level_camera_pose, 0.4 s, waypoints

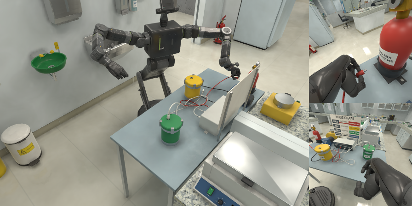R -197 815 1256, 38 85 37, 69 0 -72, 15, tips 18 26 107, 17 68 108, 6 44 75, -10 40 66, -21 39 59. L 706 1066 1582, 27 92 -28, -77 3 -64, 3, tips 18 -34 106, 18 -59 107, 6 -45 62, -10 -43 55, -22 -42 50. Base. Camera 1126, 0 64 76, 100 0 0
R451704564538585537569500428015t500500500i500500500m500500500r500500500l500500500 L676767645527592472423503436003t500500500i500500500m500500500r500500500l500500500 B500500500

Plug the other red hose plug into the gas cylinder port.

Rl501500500 L678752644527594479425507434000t501492496i501508496r500500499l500500499
